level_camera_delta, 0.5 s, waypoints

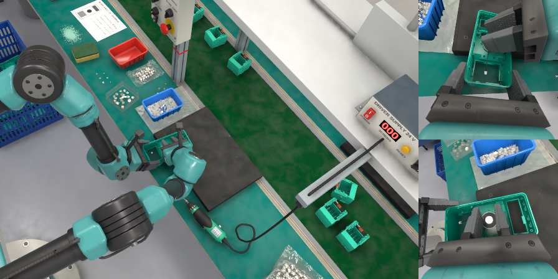R 20 1230 679, -36 59 72, 90 0 44, 26. L -47 1247 641, 74 54 40, 48 0 -88, 78. Camera 1283, 11 86 50, 99 -13 0

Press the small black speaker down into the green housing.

R500490499500500500501 L501500500500500500515
